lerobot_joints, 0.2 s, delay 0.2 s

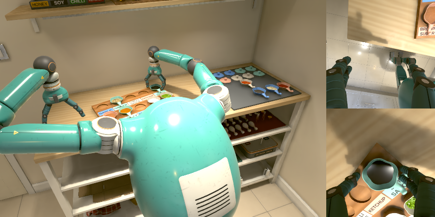R joints 109 47 -67 54 -92 95 -18, 665 -206 900, 1 1 -100, -66 -76 -1, 88, tips 0 -55 146, 12 50 147, -12 49 147. L joints 120 115 -62 127 -58 105 -45, 323 359 1056, 1 0 -100, 0 -100 0, 126, tips 0 75 145, 12 -74 147, -12 -74 147. Torso joints 391. Base. Camera -522 292 1578, 76 -35 -56, -44 -90 -4
{"right_j1.pos": 109.3, "right_j2.pos": 46.9, "right_j3.pos": -66.7, "right_j4.pos": 53.7, "right_j5.pos": -92.4, "right_j6.pos": 95.2, "right_j7.pos": -18.3, "right_grip.pos": 70, "right_thumb_x.pos": 0.0, "right_thumb_y.pos": -55.3, "right_thumb_z.pos": 145.9, "right_index_x.pos": 11.5, "right_index_y.pos": 50.4, "right_index_z.pos": 146.8, "right_middle_x.pos": -11.5, "right_middle_y.pos": 49.5, "right_middle_z.pos": 146.8, "left_j1.pos": 119.8, "left_j2.pos": 115.2, "left_j3.pos": -62.3, "left_j4.pos": 127.0, "left_j5.pos": -57.5, "left_j6.pos": 105.5, "left_j7.pos": -44.6, "left_grip.pos": 100, "left_thumb_x.pos": 0.0, "left_thumb_y.pos": 75.1, "left_thumb_z.pos": 145.4, "left_index_x.pos": 11.5, "left_index_y.pos": -74.1, "left_index_z.pos": 146.5, "left_middle_x.pos": -11.5, "left_middle_y.pos": -74.1, "left_middle_z.pos": 146.5, "t1.pos": 391.3, "forward.pos": 0.0, "left.pos": 0.0, "turn_left.pos": 0.0}

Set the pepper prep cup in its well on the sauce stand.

{"right_j1.pos": 110.1, "right_j2.pos": 54.5, "right_j3.pos": -65.0, "right_j4.pos": 61.9, "right_j5.pos": -90.3, "right_j6.pos": 99.0, "right_j7.pos": -16.6, "right_grip.pos": 79, "right_thumb_x.pos": 0.0, "right_thumb_y.pos": -58.8, "right_thumb_z.pos": 145.7, "right_index_x.pos": 11.5, "right_index_y.pos": 57.3, "right_index_z.pos": 146.4, "right_middle_x.pos": -11.5, "right_middle_y.pos": 56.9, "right_middle_z.pos": 146.4, "left_j1.pos": 119.9, "left_j2.pos": 115.1, "left_j3.pos": -62.3, "left_j4.pos": 127.0, "left_j5.pos": -57.5, "left_j6.pos": 105.5, "left_j7.pos": -44.5, "left_grip.pos": 100, "left_thumb_x.pos": 0.0, "left_thumb_y.pos": 75.1, "left_thumb_z.pos": 145.4, "left_index_x.pos": 11.5, "left_index_y.pos": -74.1, "left_index_z.pos": 146.5, "left_middle_x.pos": -11.5, "left_middle_y.pos": -74.1, "left_middle_z.pos": 146.5, "t1.pos": 391.4, "forward.pos": 0.0, "left.pos": 0.1, "turn_left.pos": 0.0}
